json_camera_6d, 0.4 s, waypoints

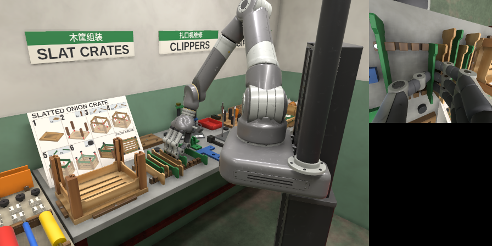R -39 133 1152, -30 95 7, -69 -17 -70, 2, tips 0 -11 175, 30 14 177, 0 14 178, -30 14 178. Base. Camera 570, 0 -94 -34
{"arm": {"position": [-0.039, 0.133, 1.152], "rotation": [0.658, 0.259, -0.707, -0.690, -0.168, -0.704], "gripper": 0.002, "thumb": [0.000, -0.011, 0.175], "index": [0.030, 0.014, 0.177], "middle": [0.000, 0.014, 0.178], "ring": [-0.030, 0.014, 0.178]}, "base": [0.000, 0.000, 0.000]}

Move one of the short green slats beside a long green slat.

{"arm": {"position": [-0.040, 0.122, 1.146], "rotation": [0.658, 0.263, -0.706, -0.724, -0.038, -0.689], "gripper": 0.000, "thumb": [0.000, 0.001, 0.169], "index": [0.030, 0.008, 0.175], "middle": [0.000, 0.008, 0.175], "ring": [-0.030, 0.008, 0.175]}, "base": [0.000, 0.000, 0.000]}
